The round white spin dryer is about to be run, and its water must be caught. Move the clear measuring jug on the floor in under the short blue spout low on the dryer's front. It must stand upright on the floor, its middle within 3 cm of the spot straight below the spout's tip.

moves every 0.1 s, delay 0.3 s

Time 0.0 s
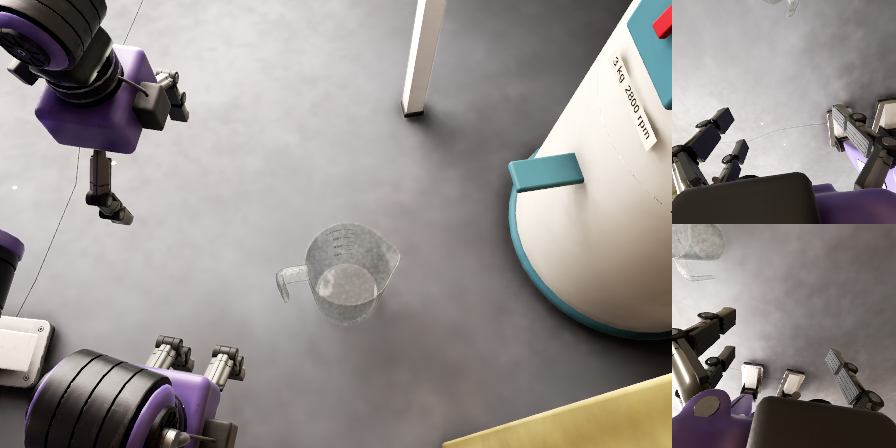C567 R464656257500600500484500401128e434600178 L443652332500600500484500401128e362587355

hold
Le504495511
Le510487528
Le515481537
Le519478538
Le521477537
Le524477535
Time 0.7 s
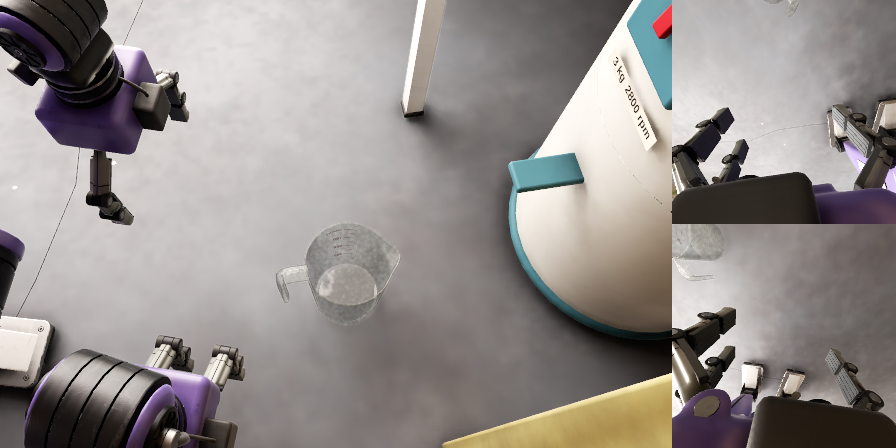C567 R464656257500600500484500401128e434600178 L443652332500600500484500401128e366583365

Le526477532
Le528476530
Le531475528
Le533475526
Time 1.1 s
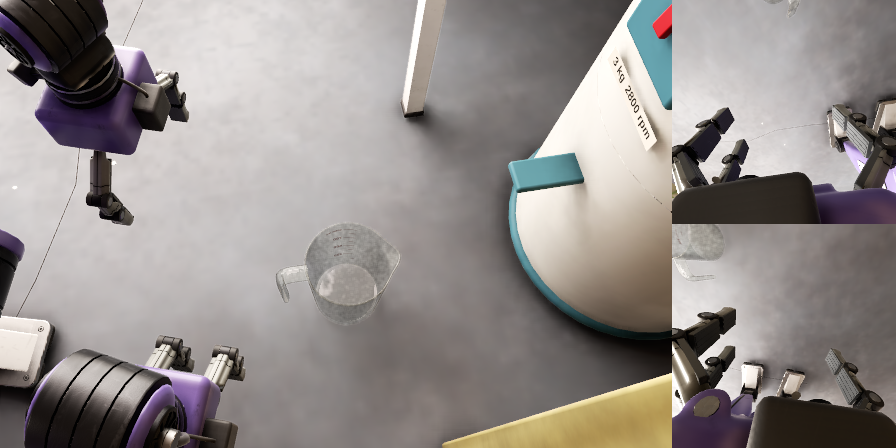C567 R464656257500600500484500401128e434600178 L443652332500600501484501401128e376573380

Le533476523
Le535476520
Le537476517
Le538476514
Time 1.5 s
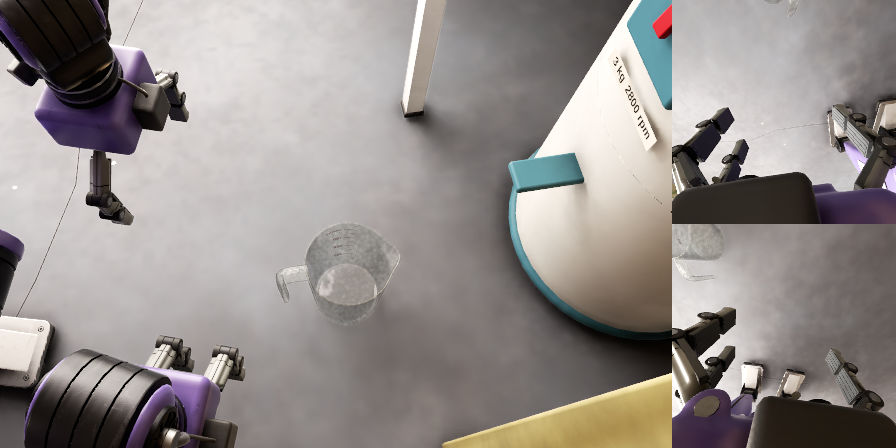C567 R464656257500600500484500401128e434600178 L443652332500600500484500401128e390562391

Le538478510
L502503499500500499487e527487506
L505509495499499495500e506504498
L508517491499497491500e487520492
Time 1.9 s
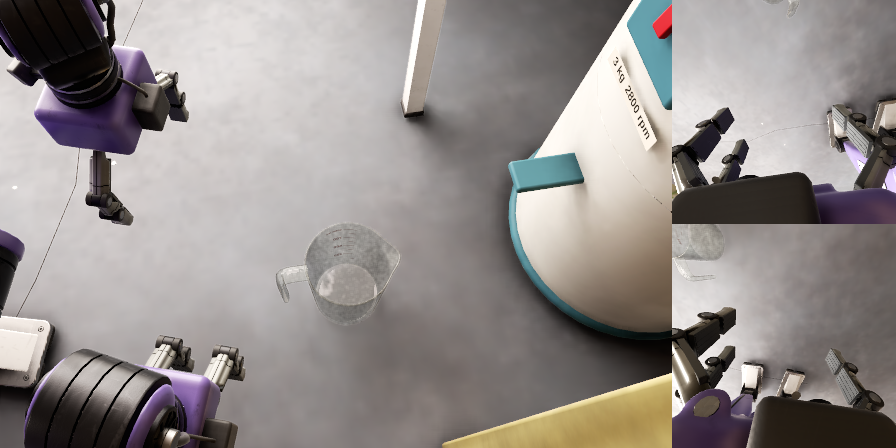C567 R464656257500600500484500401128e434600178 L443652332500600501484501401128e406552398

L513524487500496487500e474534485
L515529485500495485500
L516530484500495484500
L516530485500495483500
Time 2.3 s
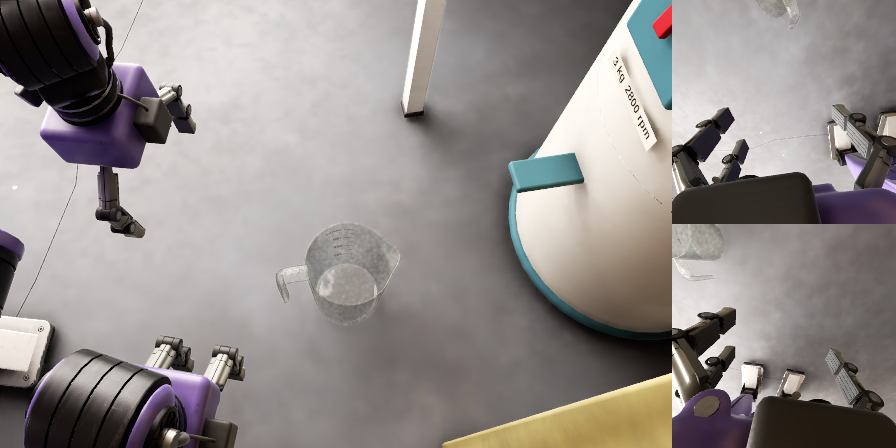C567 R464656257500600500484500401128e434600178 L446657329510600500487501401125e406555396

L516530485500495483500
L516530485500495484500
L518530486500495483500e474532463
L518530486500494483500e476531460
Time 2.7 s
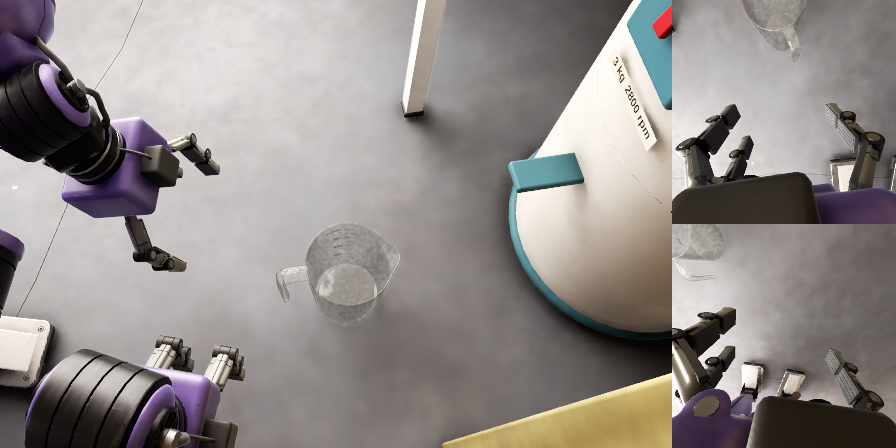C567 R464656257500600500484500401128e434600178 L453671322533594502495503400115e392573386

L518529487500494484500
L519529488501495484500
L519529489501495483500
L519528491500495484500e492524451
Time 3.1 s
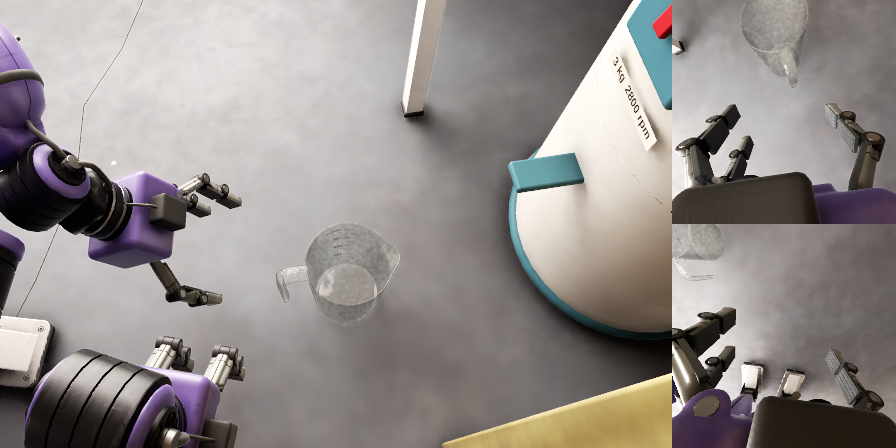C567 R464656257500600500484500401128e434601178 L462686315557582506505503400115e379590365

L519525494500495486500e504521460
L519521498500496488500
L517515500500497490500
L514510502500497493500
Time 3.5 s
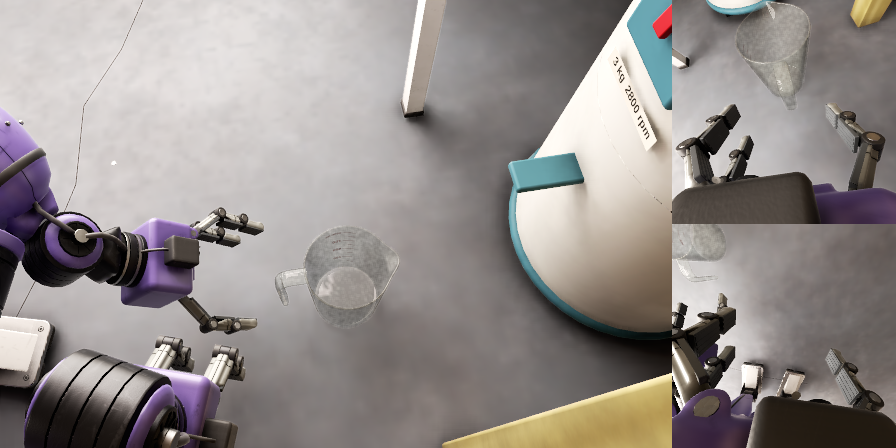C567 R464656257500600500484500401128e434600178 L471698311574566511513502401115e376601345

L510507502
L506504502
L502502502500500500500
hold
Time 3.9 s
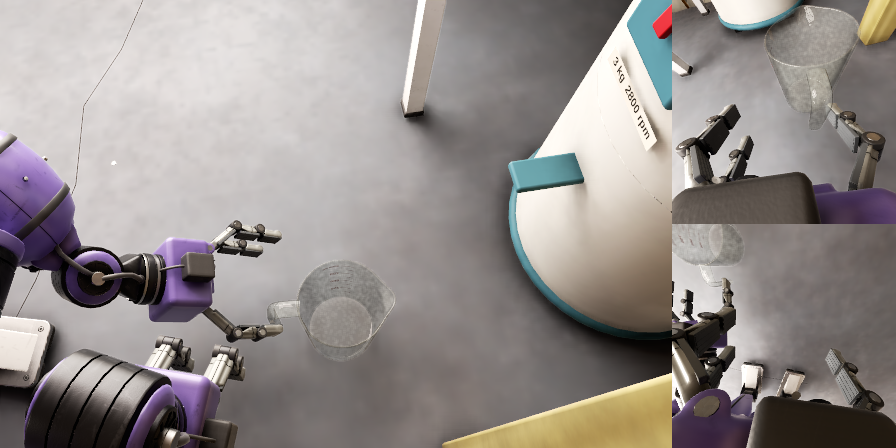C567 R464656257500600500484500401128e434600178 L477703311581557513516500401115e382606339

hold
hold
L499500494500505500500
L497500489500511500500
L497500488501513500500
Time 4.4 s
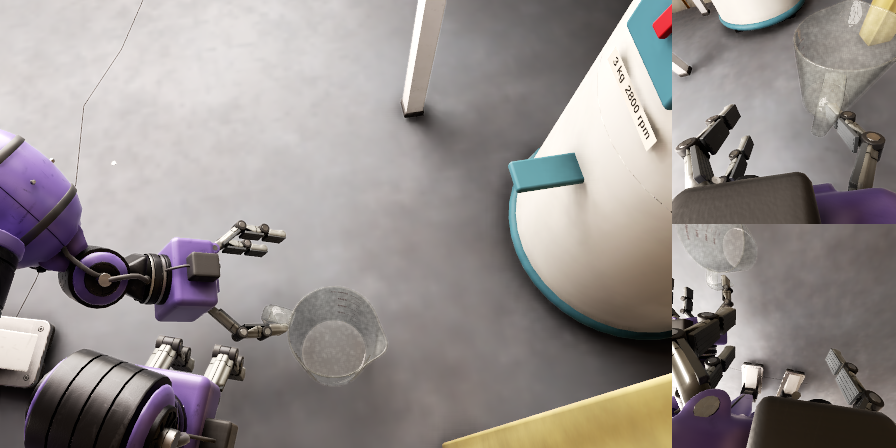C567 R464656257500600500484500401128e434600178 L478703312581557513516500401115e383606339

L497500488500514500500
L497501487500514500500
L497501488500513500500
L498501487500513500500
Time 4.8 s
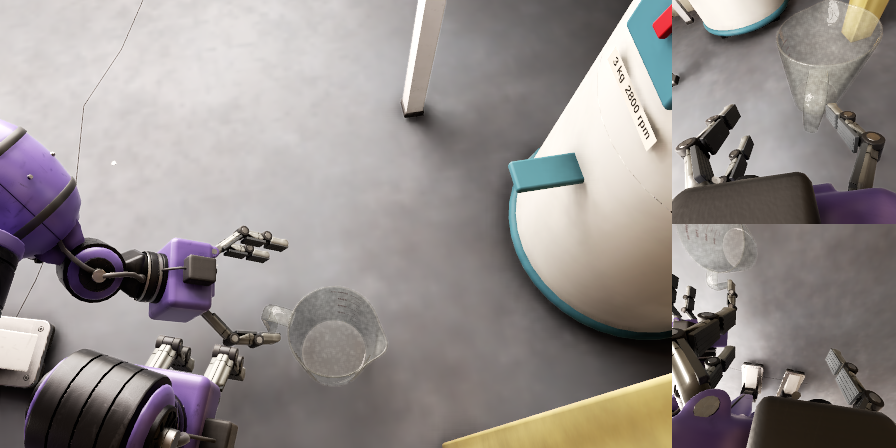C567 R464656257500600500484500401128e434600178 L477703307582557501501500400115e385604344

L498501488500513500460
L499502491500511500460
L500502494500508501460
L501501497500504501460
